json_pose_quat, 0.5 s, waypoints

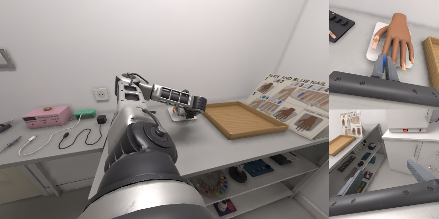R 379 -301 242, 76 49 -42, 55 -84 0, 110. L 287 630 80, 3 79 -61, 100 -4 0, 8. Base. Head 78 27. Camera 59 89 396, 19 87 -45, 98 -21 0
{"right": {"position": [0.379, -0.301, 0.242], "rotation": [0.153, -0.808, -0.240, -0.515], "gripper": 0.110}, "left": {"position": [0.287, 0.630, 0.080], "rotation": [0.307, -0.647, -0.622, -0.316], "gripper": 0.008}, "base": [0.000, 0.000, 0.000], "head": [1.360, 0.471]}

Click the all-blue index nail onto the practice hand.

{"left": {"position": [0.287, 0.621, 0.110], "rotation": [0.307, -0.647, -0.621, -0.317], "gripper": 0.004}}
